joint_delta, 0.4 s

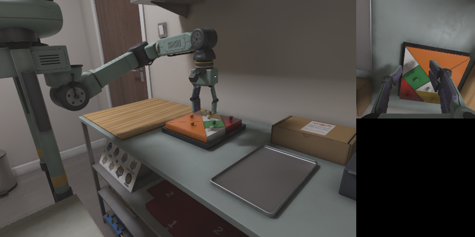R joints -7 110 83 95 70 95 78, 594 -352 141, 0 0 -100, -19 98 0, 64. Torso joints 619. Base. Camera 29 -857 369, 61 72 -33, 75 -66 -6

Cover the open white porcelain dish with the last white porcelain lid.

R431532430591444520454556 B500500500
